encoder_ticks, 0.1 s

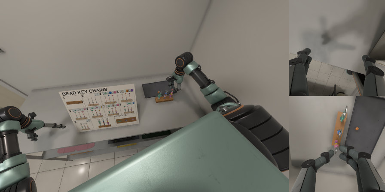R joints 10 48 108 52 -112 16, 437 -426 943, 0 0 -100, 100 -3 0, 12, tips 0 -15 146, 12 14 146, -12 14 147. L joints 24 28 83 27 -108 87, 523 420 875, 0 0 -100, 0 -100 0, 126, tips 0 75 145, 12 -74 147, -12 -74 147. Torso joints 734. Base. Camera 119 -32 1486, 52 -26 -81, -44 -90 0
2165,2596,3277,2637,778,2226,12,0,-15,146,12,14,146,-12,14,147,2325,2366,2992,2351,818,3033,126,0,75,145,12,-74,147,-12,-74,147,734,0,0,2048

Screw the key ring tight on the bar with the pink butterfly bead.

2166,2604,3281,2648,777,1914,13,0,-16,145,12,14,146,-12,14,146,2325,2366,2992,2351,818,3032,126,0,75,145,12,-74,147,-12,-74,147,734,0,0,2048
